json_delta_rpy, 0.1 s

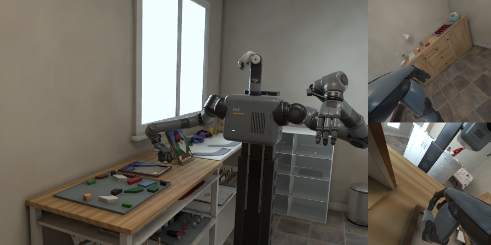R 15 -556 44, 1 0 -100, 6 100 0, 12, tips 17 26 108, 26 65 109, 6 44 65, -13 42 58. L 479 371 397, 0 0 -100, -100 0 0, 96, tips 17 13 122, 29 -106 123, 6 -107 125, -18 -107 121. Base. Camera 1663 438 603, -87 -46 -15, -47 88 3

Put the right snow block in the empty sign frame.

{"right": {"position": {"x": -0.2, "y": -0.3, "z": -4.0}, "grip": 0.00}}
